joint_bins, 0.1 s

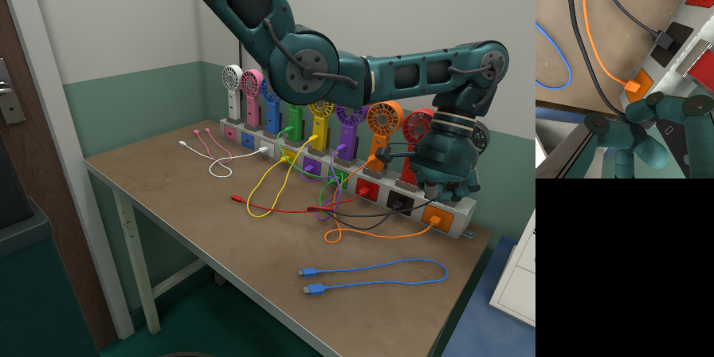R joints 38 35 61 -14 -111 -41, 476 -300 95, 34 -1 -94, 94 1 34, 15, tips 0 29 104, 9 5 134, -7 4 133. Torso joints 771. Base. Camera -111 -419 439, 64 58 -50, 68 -73 1

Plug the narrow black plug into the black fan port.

128 129 126 128 129 128 1 128 128 128 128 128 128 128 128 128 128 128 128 128
